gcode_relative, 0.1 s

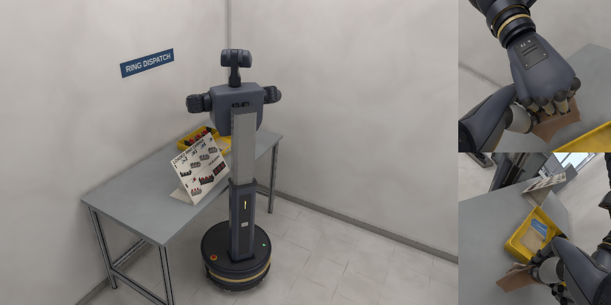R 556 -200 153, 11 7 -99, -64 77 -2, 0, tips 14 39 125, 21 52 126, 4 50 127, -13 48 122, -28 49 109. L 610 -155 154, -2 -4 -100, -64 77 -2, 0, tips 15 -38 124, 21 -52 126, 5 -52 126, -13 -47 122, -28 -49 109. Base. Camera -1633 559 1246, 82 -26 -51, -30 -95 0

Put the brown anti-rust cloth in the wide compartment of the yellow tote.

T1 G91 G1 X0.6 Y-1.1 Z-5.4 A-0.3 B-0.1 C0.0 S0.0
T2 G91 G1 X0.6 Y-0.9 Z-5.7 A-0.1 B-0.4 C0.0 S0.0
